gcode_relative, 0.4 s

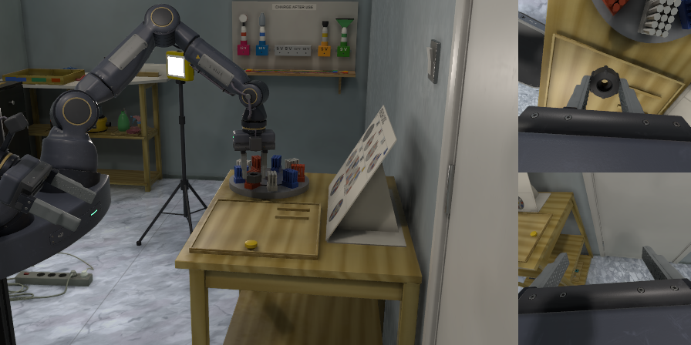R 374 -306 248, 82 27 -50, 31 -95 0, 110. L 484 394 101, 0 0 -100, 92 38 -1, 41. Base. Camera 879 -1098 591, -24 92 -30, 97 25 0

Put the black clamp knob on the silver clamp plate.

T1 G91 G1 X-0.1 Y0.4 Z0.2
T2 G91 G1 X-0.7 Y90.8 Z10.9 A0.3 B-0.2 C14.4 S31.0
